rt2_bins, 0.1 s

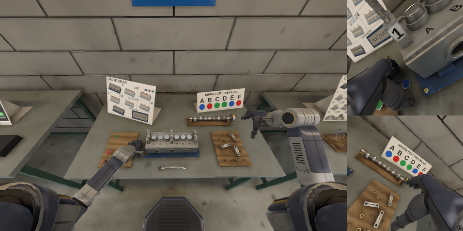R 467 -390 247, 0 0 -100, 100 0 0, 96, tips 15 -12 123, 21 106 124, 4 106 125, -13 107 122, -28 104 102. L 443 228 -4, 0 0 -100, -100 -1 0, 20, tips 17 -23 106, 17 -71 108, 6 -44 74, -10 -40 66, -21 -39 59. Base. Head 0 49. Camera 111 -1 742, 66 0 -75, 0 -100 0

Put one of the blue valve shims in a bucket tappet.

0 128 128 128 128 128 128 0 128 128 128 128 128 128 128 128 128 128 128 128 128 128 128 128 128 128 128 128 128 205 128 126 128 128 129 128 128 128 128 128 128 128 128 128 128 128 128 128 128 128
